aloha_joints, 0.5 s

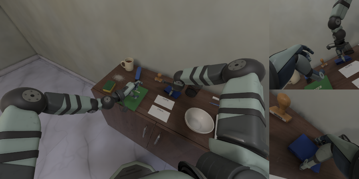R joints 119 41 24 94 48 19 20, 544 -422 801, 12 6 -99, 52 -85 1, 81, tips 13 -10 104, 18 88 105, 3 89 105, -10 89 102. L joints 104 9 36 96 -44 20 -57, 508 -147 929, 14 -77 -62, -55 46 -70, 42, tips 13 -2 99, 13 -77 100, 5 -36 62, -8 -34 56. Torso joints 665. Camera 131 -21 1395, 63 -16 -76, -24 -97 0
[1.820, 0.151, 0.630, 1.678, -0.776, 0.349, -1.002, 0.52, 0.013, -0.002, 0.099, 0.013, -0.077, 0.100, 0.005, -0.036, 0.062, -0.008, -0.034, 0.056, 2.080, 0.712, 0.425, 1.642, 0.835, 0.338, 0.343, 1.00, 0.013, -0.010, 0.104, 0.018, 0.088, 0.105, 0.003, 0.089, 0.105, -0.010, 0.089, 0.102, 0.665]

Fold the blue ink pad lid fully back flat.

[1.820, 0.151, 0.630, 1.678, -0.776, 0.349, -1.003, 0.52, 0.012, -0.003, 0.098, 0.013, -0.077, 0.099, 0.005, -0.036, 0.062, -0.008, -0.034, 0.056, 2.076, 0.713, 0.424, 1.641, 0.831, 0.341, 0.342, 0.87, 0.013, 0.000, 0.105, 0.018, 0.079, 0.106, 0.003, 0.078, 0.106, -0.010, 0.081, 0.102, 0.665]
